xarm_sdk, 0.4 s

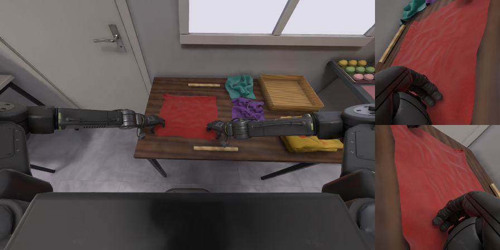R 435 -134 777, 3 2 -100, 76 65 4, 46, tips 13 10 104, 18 69 106, 3 69 106, -11 69 102, -23 71 92. L 466 161 776, 3 -2 -100, -65 76 -3, 46, tips 12 -10 105, 18 -68 105, 4 -69 105, -11 -69 102, -23 -71 92. Base. Head 0 58. Camera 123 0 1368, 53 0 -85, 0 -100 0
right.set_servo_cartesian([435.2, -133.6, 776.8, 177.9, 0.4, 130.6])
right.set_gripper_position(488)
right.move_thumb(12.7, 10.0, 104.5)
right.move_index(17.8, 68.9, 105.7)
right.move_middle(3.2, 68.9, 105.6)
right.move_ring(-10.7, 69.2, 102.3)
right.move_little(-22.8, 70.6, 92.2)
left.set_servo_cartesian([465.6, 161.2, 776.1, -178.4, 0.5, -139.3])
left.set_gripper_position(483)
left.move_thumb(12.4, -10.0, 104.6)
left.move_index(17.6, -68.3, 105.0)
left.move_middle(3.5, -68.6, 105.2)
left.move_ring(-10.8, -69.4, 102.1)
left.move_little(-23.3, -70.6, 91.6)
base.move(0.0, 0.0, 0.0)
head.move(0.1, 57.9)

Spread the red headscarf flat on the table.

right.set_servo_cartesian([435.6, -134.1, 773.6, 177.9, 0.4, 130.6])
right.set_gripper_position(490)
right.move_thumb(12.8, 10.4, 104.4)
right.move_middle(3.2, 69.4, 105.6)
right.move_ring(-10.7, 69.0, 102.3)
right.move_little(-22.9, 70.7, 92.2)
left.set_servo_cartesian([465.5, 161.2, 773.3, -178.4, 0.5, -139.3])
left.set_gripper_position(481)
left.move_thumb(12.5, -10.4, 104.6)
left.move_index(17.6, -68.5, 105.0)
left.move_middle(3.5, -68.4, 105.1)
left.move_ring(-10.8, -69.2, 102.1)
base.move(0.1, 0.1, 0.0)
head.move(0.2, 57.8)
